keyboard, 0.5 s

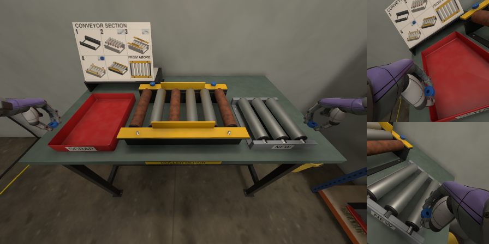R 476 332 301, -1 100 -1, -9 1 100, 19, tips 15 29 124, 24 63 125, 5 63 125, -10 43 56. L -478 332 298, 0 100 -1, 16 -1 -99, 19, tips 14 -29 124, 24 -63 125, 5 -63 125, -10 -43 56. Base. Head 0 47. Camera 450, 0 73 68, 100 0 0

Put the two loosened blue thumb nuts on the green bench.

R> d86 f59 w14 e13 x15 L> a86 f59 w13 q1 x15
